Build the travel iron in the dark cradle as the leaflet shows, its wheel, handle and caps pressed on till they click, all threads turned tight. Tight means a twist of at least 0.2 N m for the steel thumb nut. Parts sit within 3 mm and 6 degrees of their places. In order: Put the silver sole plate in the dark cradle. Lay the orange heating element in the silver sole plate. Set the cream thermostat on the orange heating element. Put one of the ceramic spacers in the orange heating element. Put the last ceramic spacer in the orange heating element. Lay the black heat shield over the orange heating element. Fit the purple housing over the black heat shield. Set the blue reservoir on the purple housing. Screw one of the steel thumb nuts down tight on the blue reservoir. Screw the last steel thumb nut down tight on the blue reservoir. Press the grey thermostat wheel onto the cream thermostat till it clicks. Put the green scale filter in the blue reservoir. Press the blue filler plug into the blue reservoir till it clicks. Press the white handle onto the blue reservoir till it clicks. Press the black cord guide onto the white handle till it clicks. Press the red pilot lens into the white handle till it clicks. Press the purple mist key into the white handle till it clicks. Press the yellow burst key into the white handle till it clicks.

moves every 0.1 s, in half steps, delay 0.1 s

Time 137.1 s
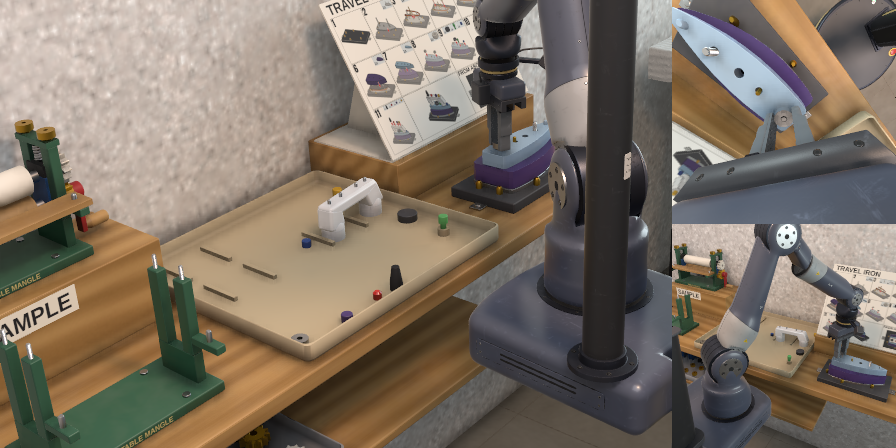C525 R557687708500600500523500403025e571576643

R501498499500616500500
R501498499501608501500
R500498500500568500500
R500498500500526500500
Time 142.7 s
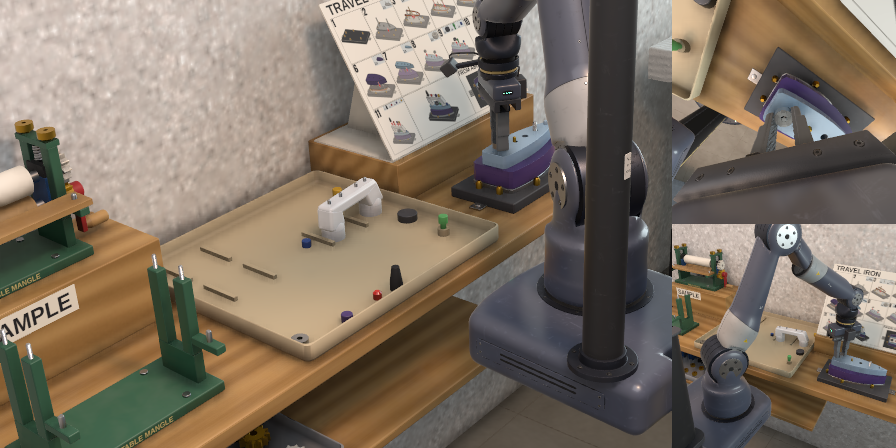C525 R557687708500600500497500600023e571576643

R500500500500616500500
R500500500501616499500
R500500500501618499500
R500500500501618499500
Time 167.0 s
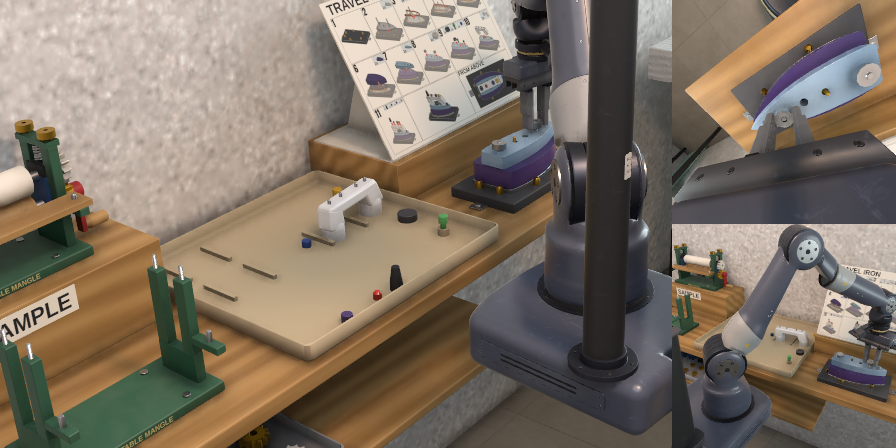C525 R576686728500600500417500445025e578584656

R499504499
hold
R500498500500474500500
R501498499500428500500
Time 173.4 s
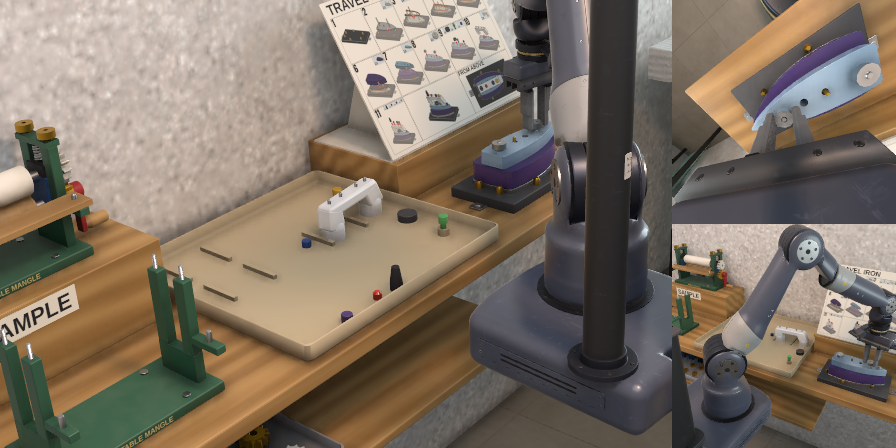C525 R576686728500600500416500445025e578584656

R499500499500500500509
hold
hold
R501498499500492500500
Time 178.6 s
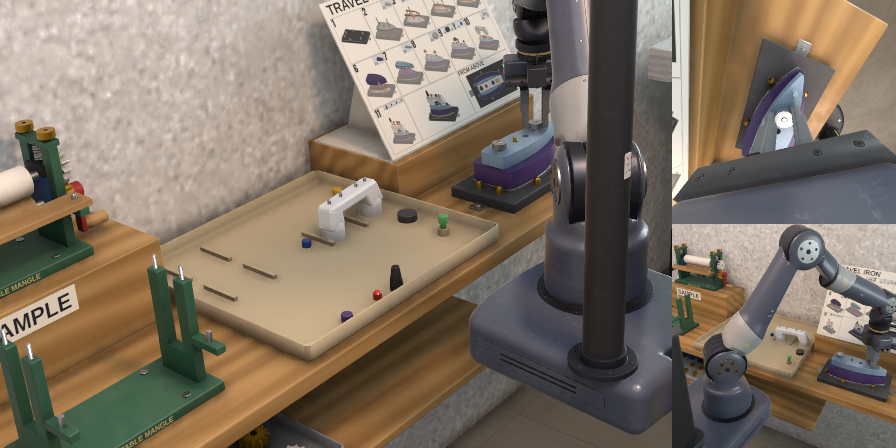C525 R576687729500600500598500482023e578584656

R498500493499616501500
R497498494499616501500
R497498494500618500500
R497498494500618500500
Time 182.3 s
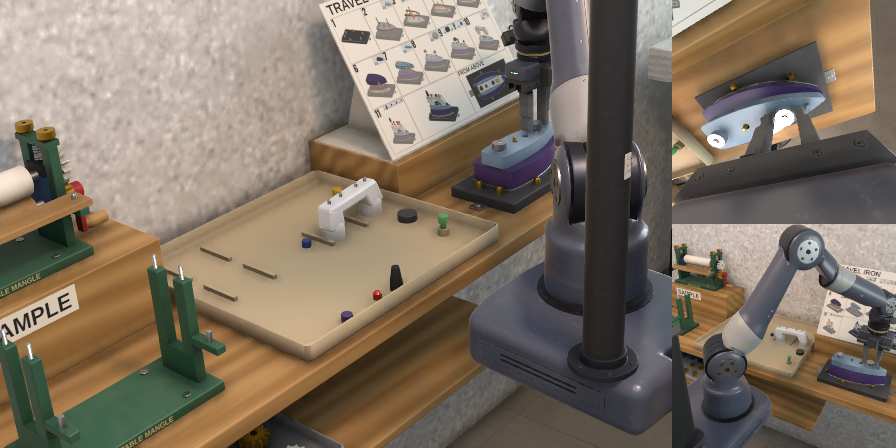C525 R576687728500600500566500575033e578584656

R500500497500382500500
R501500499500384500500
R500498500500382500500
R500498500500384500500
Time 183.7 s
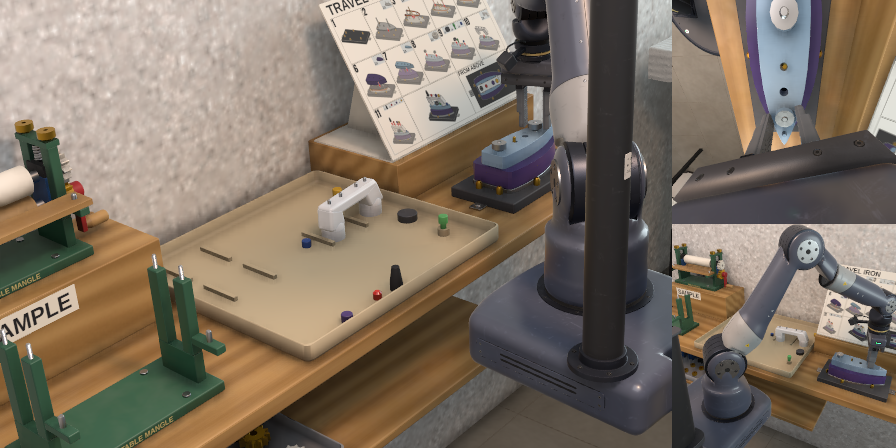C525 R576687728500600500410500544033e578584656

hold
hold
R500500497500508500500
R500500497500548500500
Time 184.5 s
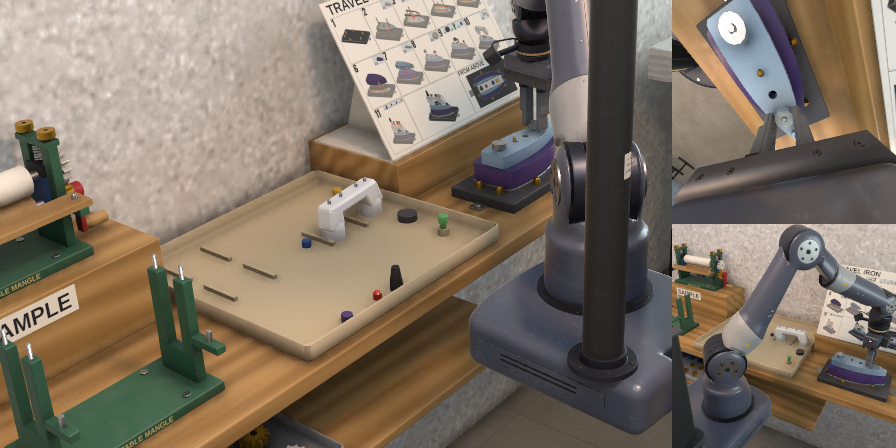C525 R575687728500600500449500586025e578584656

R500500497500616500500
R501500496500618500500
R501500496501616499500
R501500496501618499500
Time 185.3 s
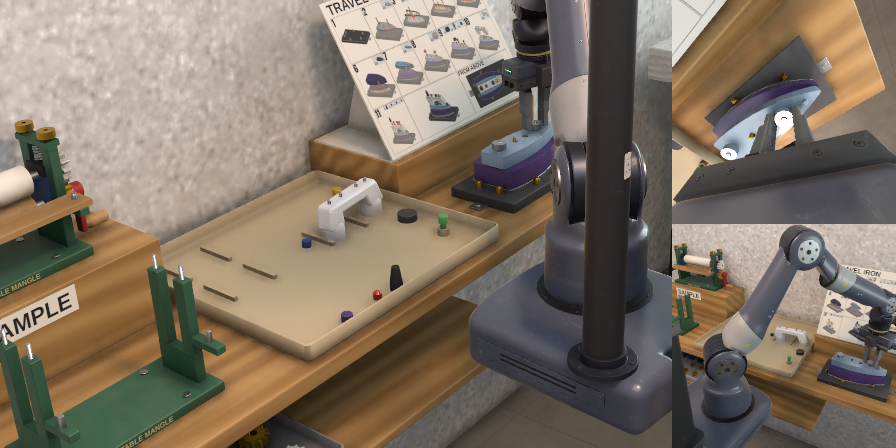C525 R576687729500600500593500536025e578584656

R500500494500616500500
R500500494500618500500
R499500496500616500500
R499500496500616500500
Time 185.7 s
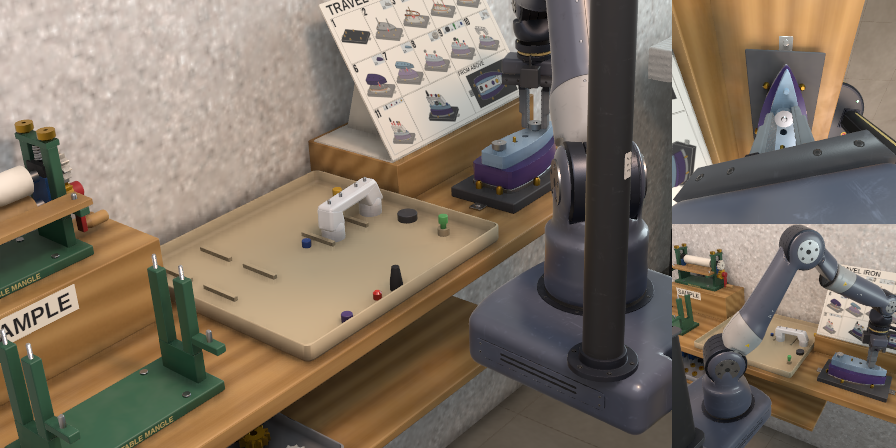C525 R576687729500600500587500451025e578584656

R499500496500616500500
R499500496501618501500
R499500496501616501500
R499500496500614500500
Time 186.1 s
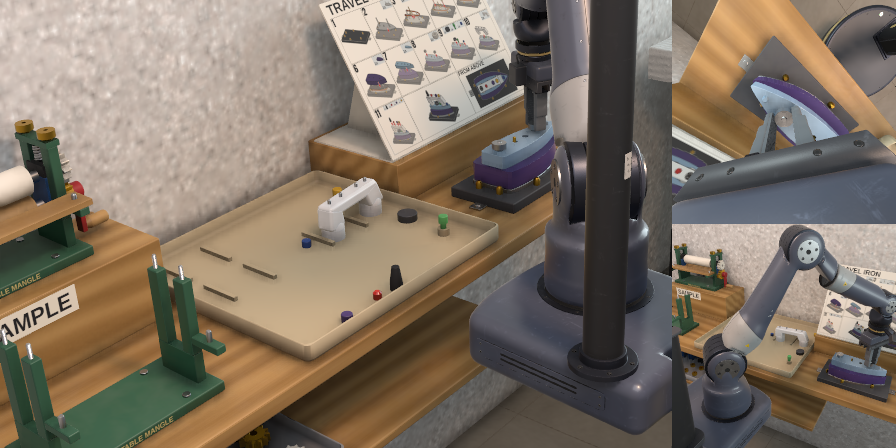C525 R576687728500600500518500402025e578584656

R497500497500618500500
R497500497500616500500
R497500497501610501500
R499500499500568500500
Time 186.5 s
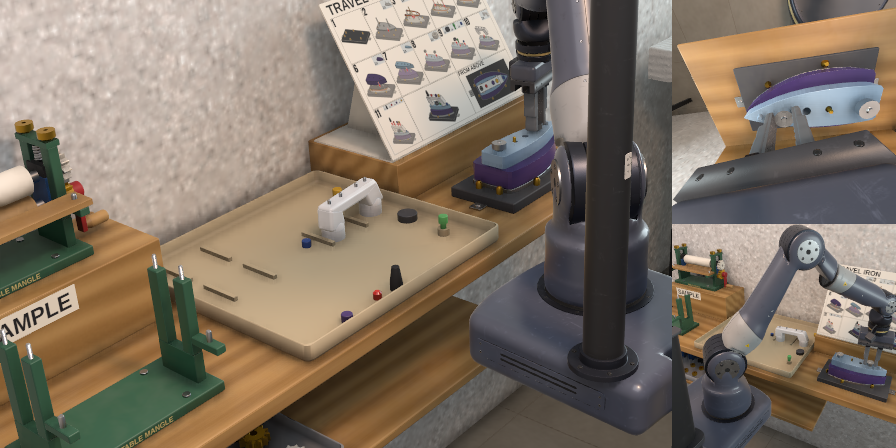C525 R576687728500600500437500423025e578584656

hold
R499500499500504500500
hold
hold
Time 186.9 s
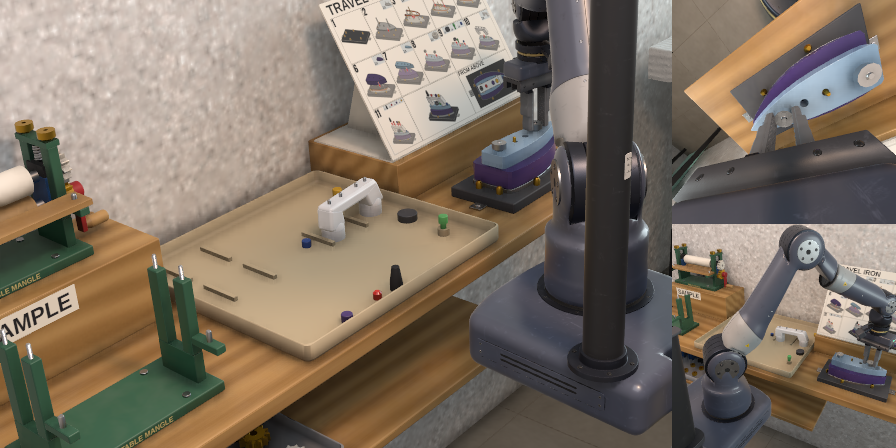C525 R576687728500600500416500445025e578584656

R499500499500498500510
R499500499500498500508
hold
hold
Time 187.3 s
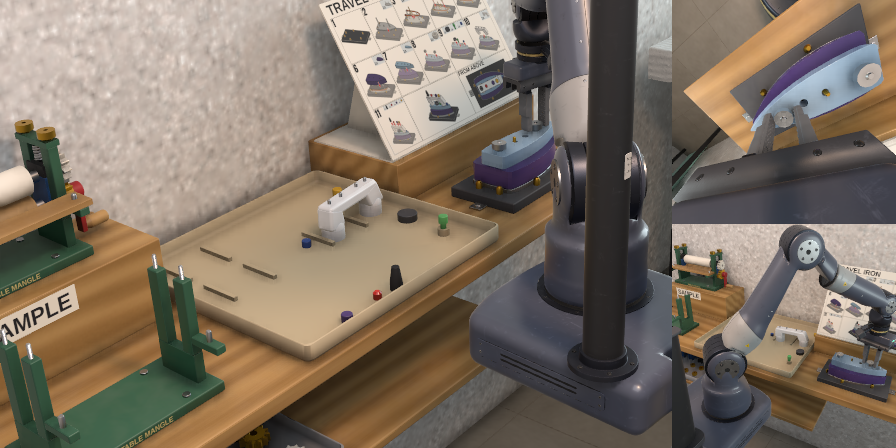C525 R576687728500600500417500445033e578584656

R501498499501492501500
R501498499501452501500
R501498499500410500500
R499498499500388500500
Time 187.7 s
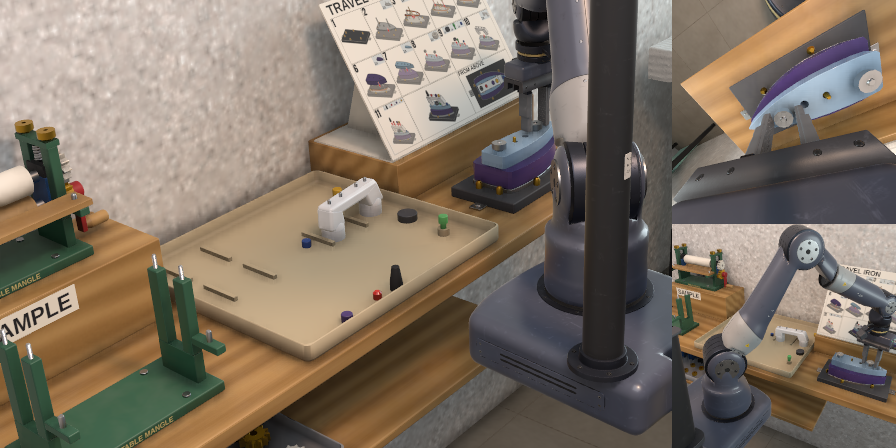C525 R576687728500600500426500433033e578584656

R499500499500384500500
R500500500500384500500
R501498499500384500500
R501498499500384500500
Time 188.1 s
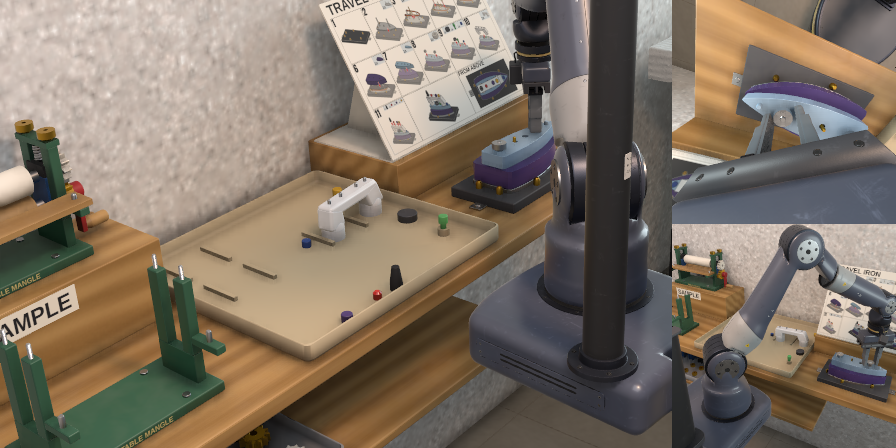C525 R575687728500600500502500400033e578584656

R500498497500384500500
R499500499500384500500
R500500500500384500500
R501500499500382500500
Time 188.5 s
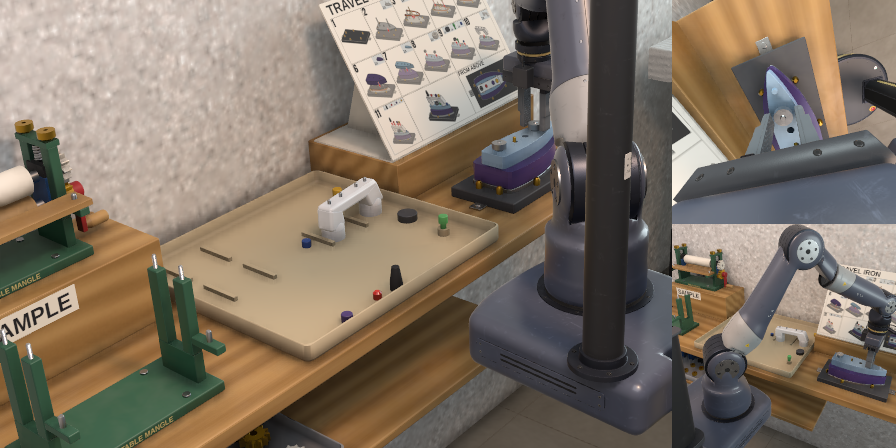C525 R575687728500600500577500436033e578584656

R501498499500384500500
R501498499500384500500
R500498500499382499500
R499500499499384499500
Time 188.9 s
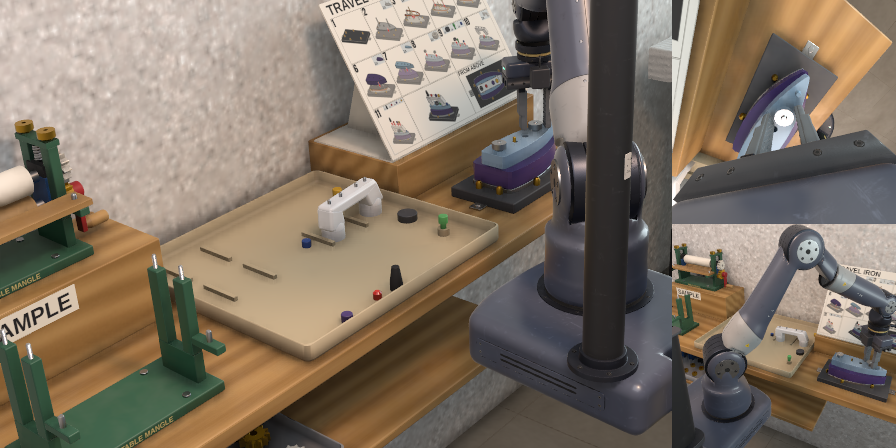C525 R576687728500600500598500519033e578584656

R500500497500386500500
R501500499500384500500
R501498499500386500500
R500498500500384500500
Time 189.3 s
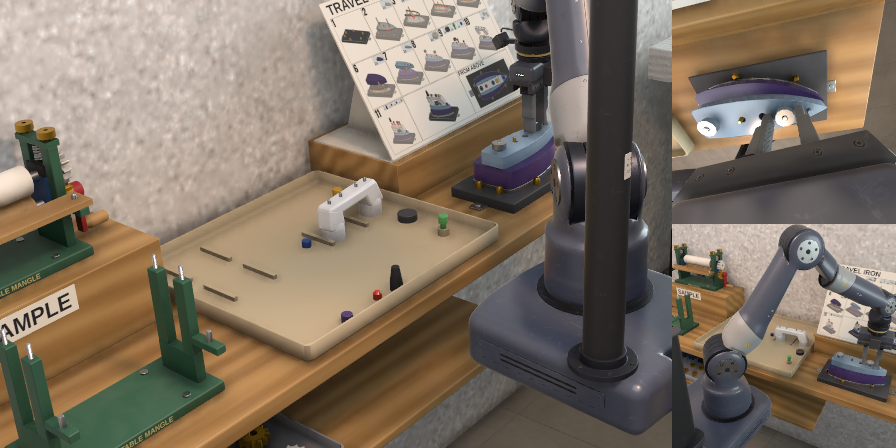C525 R576687728500600500549500587033e578584656

R500498500500384500500
R501500499500384500500
R500500497500384500500
R500498497500384500500
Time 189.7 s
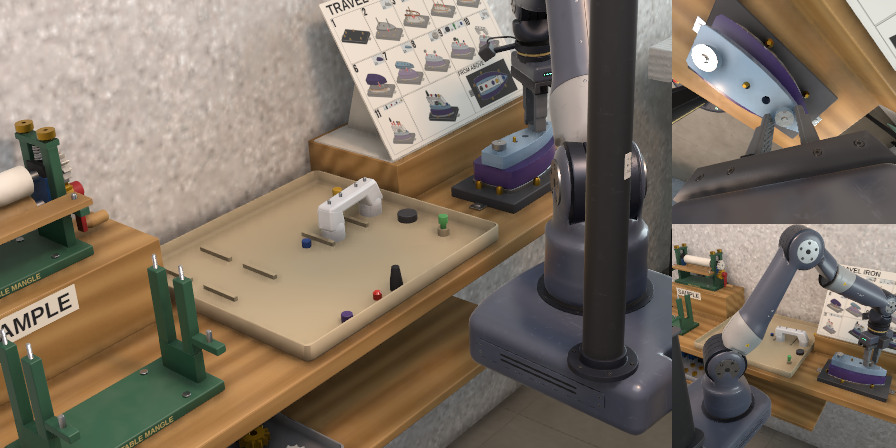C525 R576687728500600500464500593033e578584656

R500498500500390500500
R500498500500432500500
hold
R500500497500496500500
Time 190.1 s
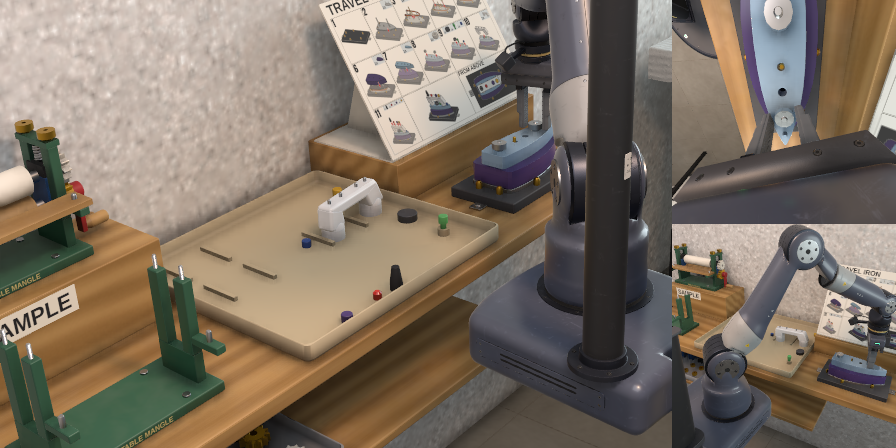C525 R576687728500600500411500546033e578584656

hold
hold
R500498500500502500484
hold
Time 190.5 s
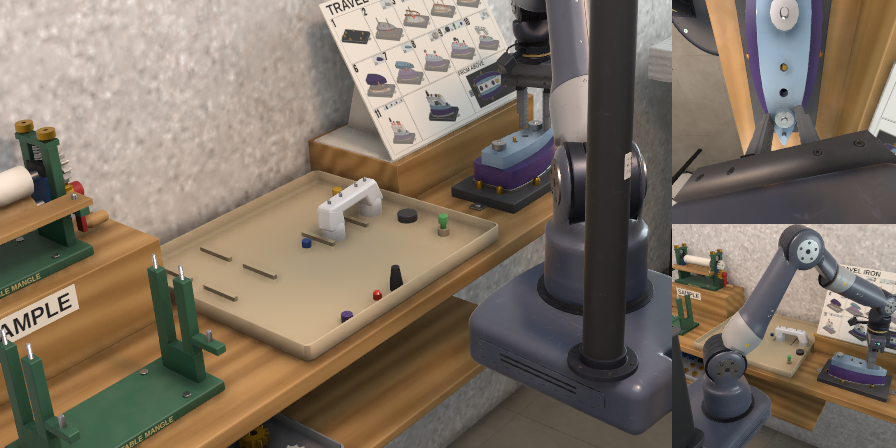C525 R576687728500600500410500544033e578584656

hold
hold
R501500499500508500500
R501500499500548500500
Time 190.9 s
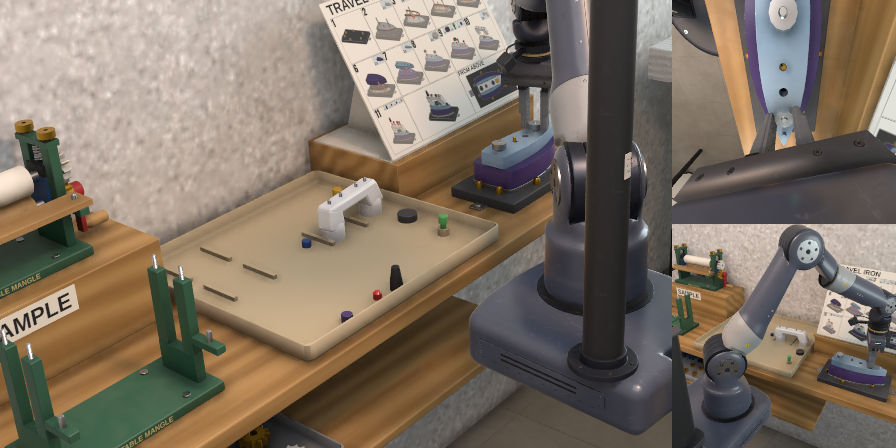C525 R576687728500600500411500546025e578584656

R501500499500592500500
R501500499500614500500
R501500499500618500500
R501500499500616500500
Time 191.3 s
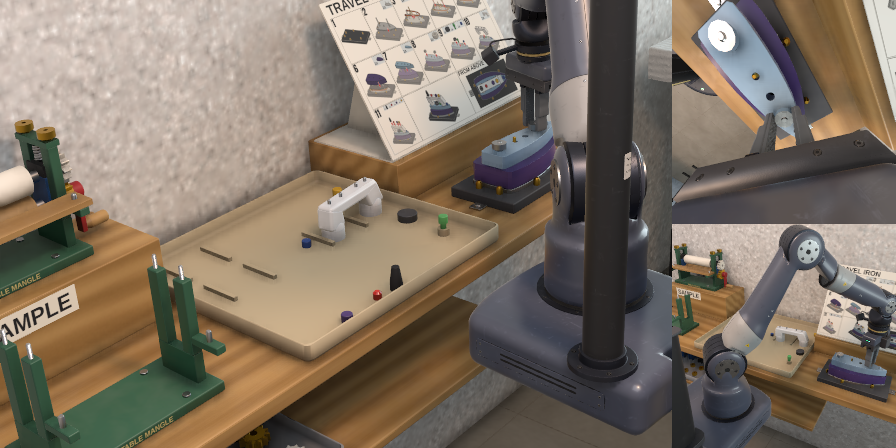C525 R575687728500600500459500591025e578584656

R501500496500616500500
R501500496500618500500
R501500496500616500500
R501500496500616500500
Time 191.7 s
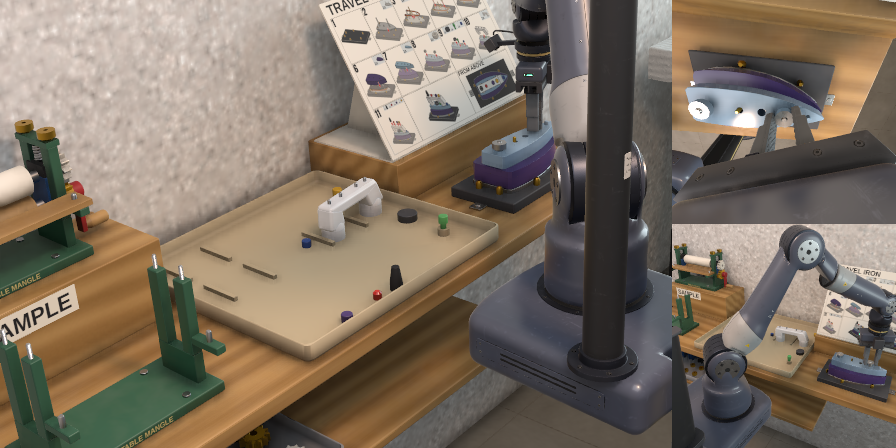C525 R575687729500600500543500590025e578584656

R501500496499618499500
R501500496499618499500
R500500494500616500500
R500500494500616500500
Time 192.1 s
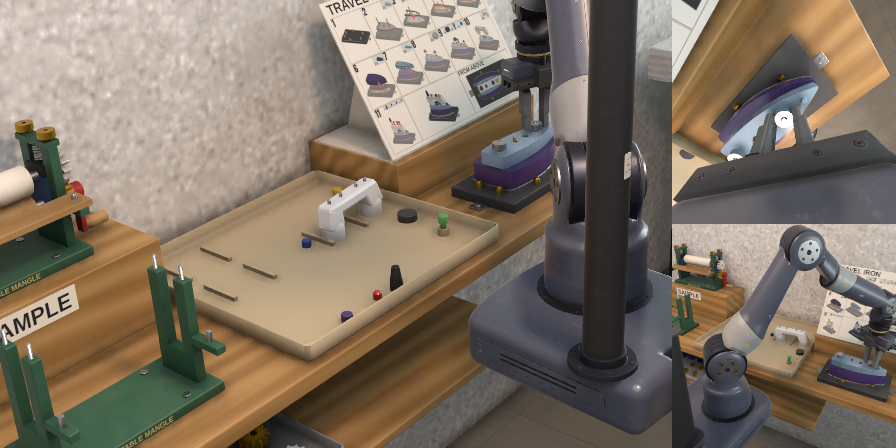C525 R576687729500600500597500524025e578584657

R500500494500616500500
R500500494500618500500
R500500494500618500500
R499500496500618500500
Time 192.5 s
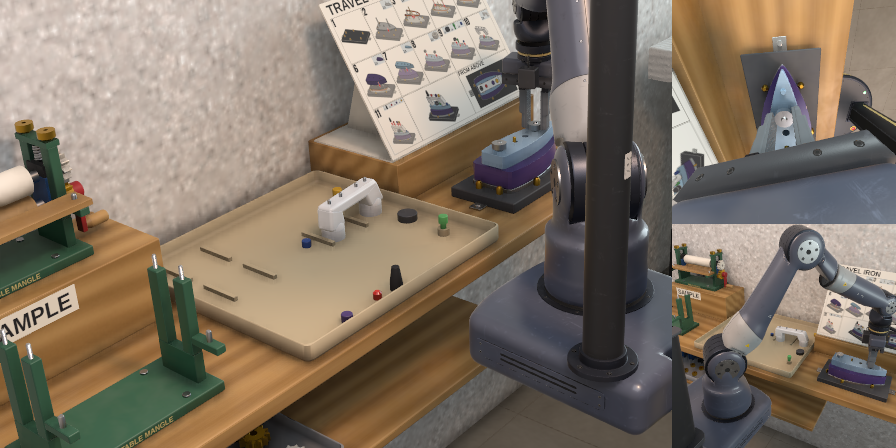C525 R576687729500600501581501441025e578584656

R497500494499618501500
R497500494499614501500
R499500496500616500500
R497500497500618500500
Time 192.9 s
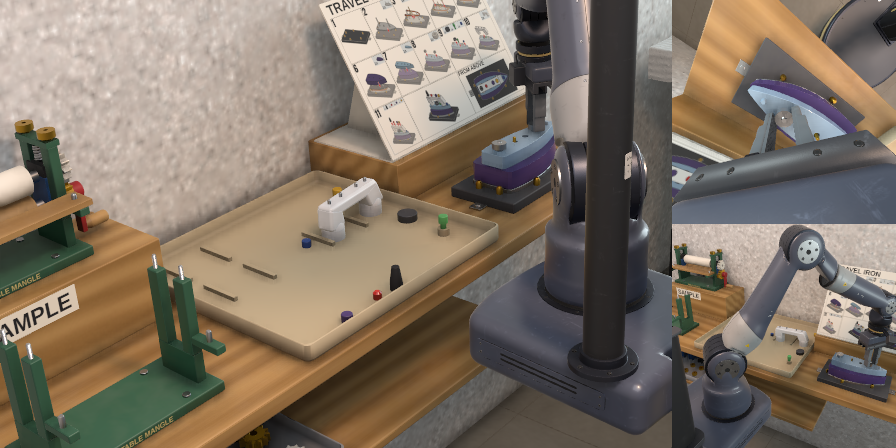C525 R576687728500600500508500400025e578584656

R500500497500610500490
R500500497500570500500
R500500497500526500500
hold
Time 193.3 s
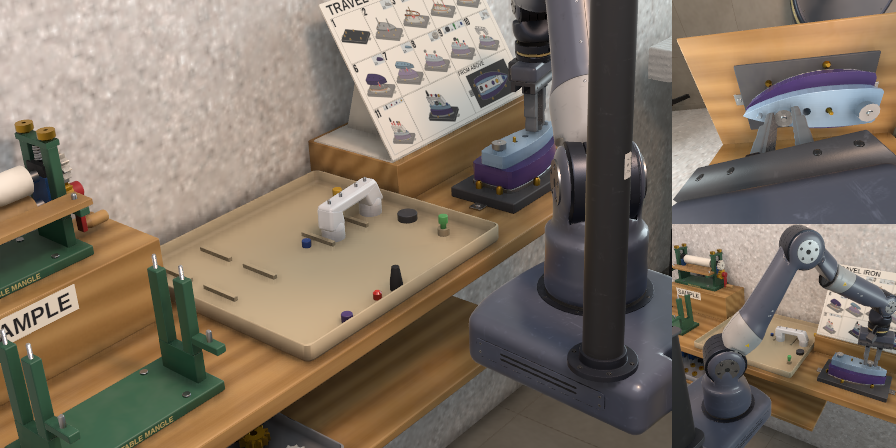C525 R576687728500600500448500415024e578584656

hold
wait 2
R500500497500502500514
hold
hold
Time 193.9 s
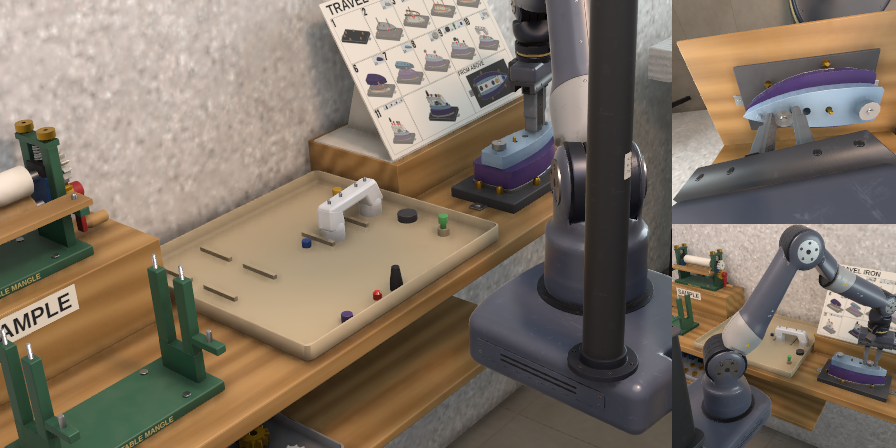C525 R576687728500600500447500415030e578584656

hold
R500488497
R500474497
R497458494500498500500
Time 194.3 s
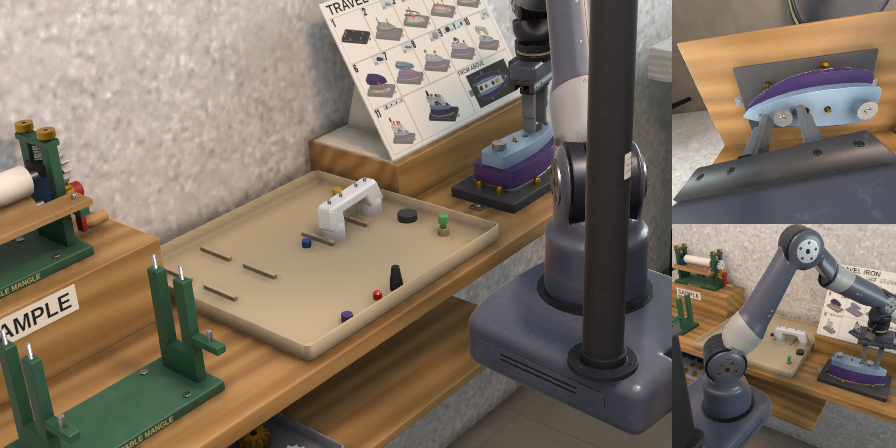C525 R576686728500600500446500416038e578584656

R490448487500490500500
R486456480500486500512
R486480478500486500500
R480496472500480500500
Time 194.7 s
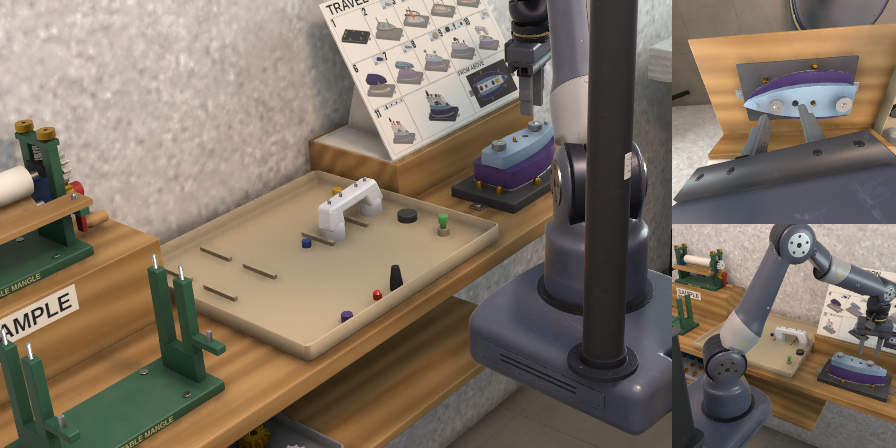C525 R573677725500600500453500412046e577580650

R471504461500472500500
R468504458500470500500
R473504465499474501500
R473504471499476501500
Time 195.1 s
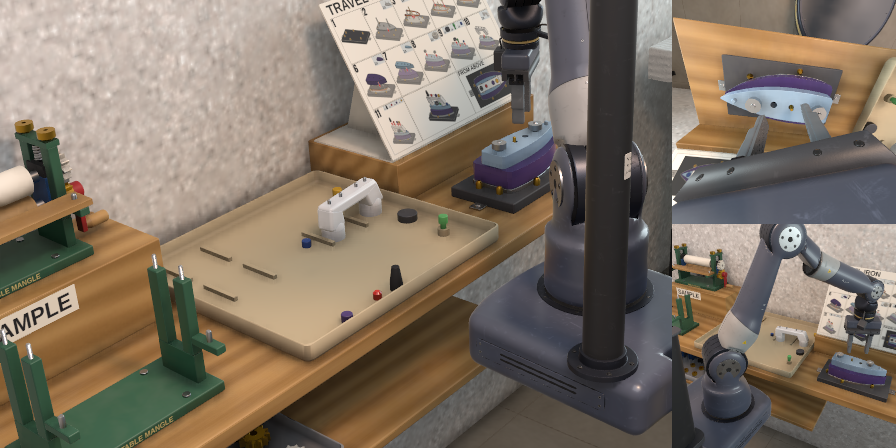C525 R567678717500600501471501404050e575577645

R464504462500470500500
R464504462500470500500
R474502472500478500500
R471504472500476500500
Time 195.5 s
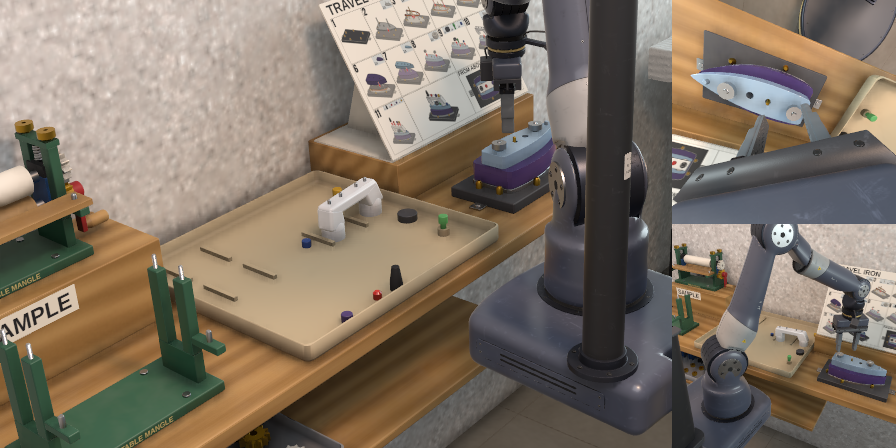C525 R560679710500600500491500400050e573575640

R454506461499466501500
R437508450499454501500
R421508443500442500500
R422508449500444500500
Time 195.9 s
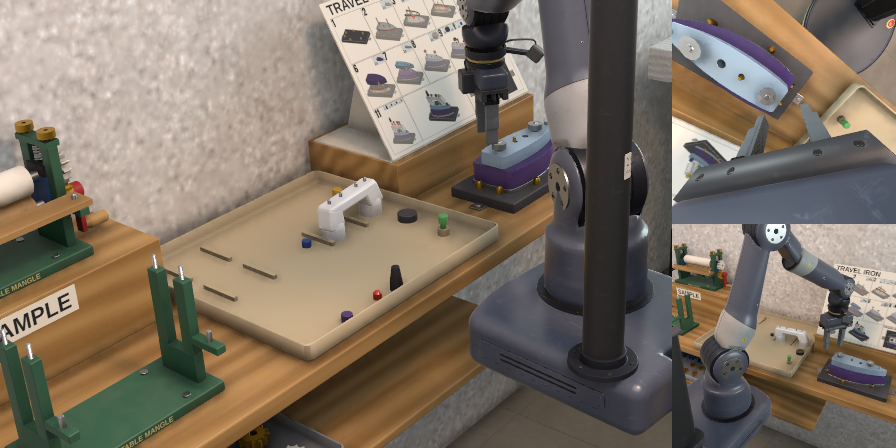C525 R549680701500600500521500402050e570573636

R433506460499456501500
R450506471499466501500
R464504482500476500500
R456504482500472500500
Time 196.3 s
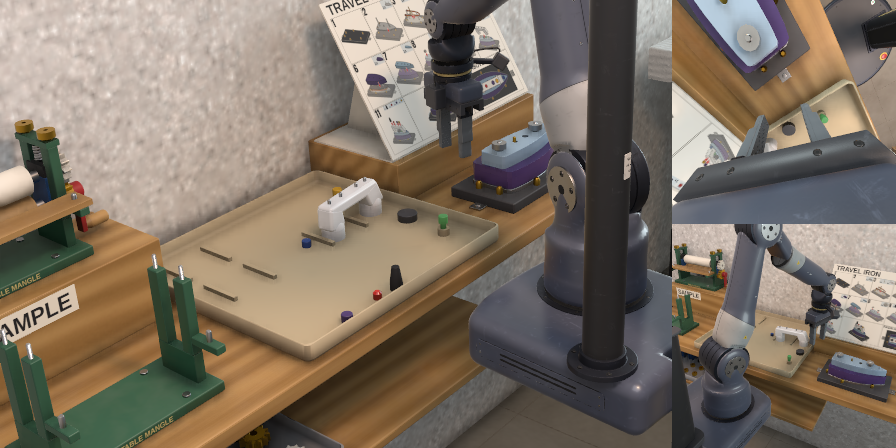C525 R536682693500600500550500414050e566573632

R433506474500458503500
R419508471500450503500
R418508473500450500500
R433524480500458500500
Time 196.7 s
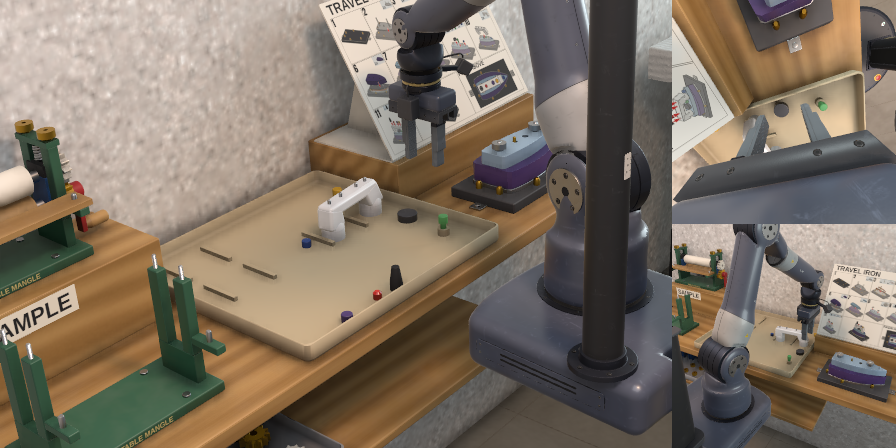C525 R521683688500600500575500434050e561573632

R463550489499476501500
R487562496
R499552499
R501532499
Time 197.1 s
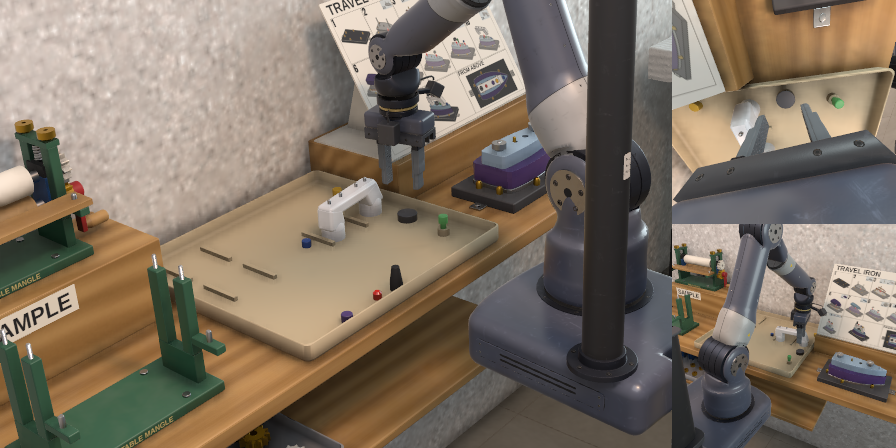C525 R513694685500600499584500446050e553577636

R501512499
hold
hold
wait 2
R503500500
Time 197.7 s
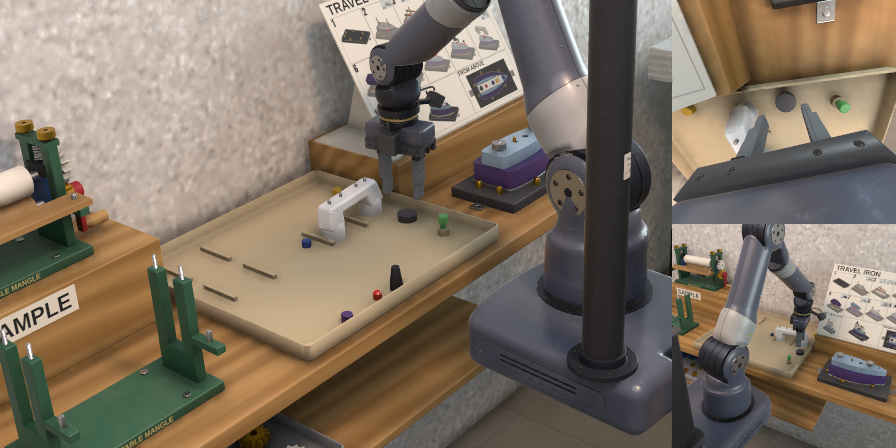C525 R513697685500600500584500446050e552579639

hold
R503500500
R503498500
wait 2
R504514499500492500500
R507528498500484500500
R508532500500486500500
